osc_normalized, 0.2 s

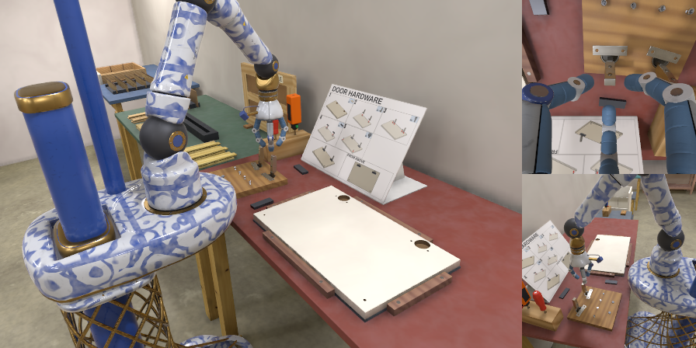R 436 149 134, -1 0 -100, 50 87 -1, 40, tips 0 -28 147, 24 14 146, -24 14 147. Base. Camera -160 -903 610, 42 80 -43, 87 -49 -8

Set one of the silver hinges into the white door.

[0.010, 0.014, -0.025, -0.002, -0.003, -0.017, 0.42, 0.000, 0.000, 0.000, 0.000, 0.000, 0.000, 0.000, 0.000, 0.000, 0.000, 0.000, 0.000]
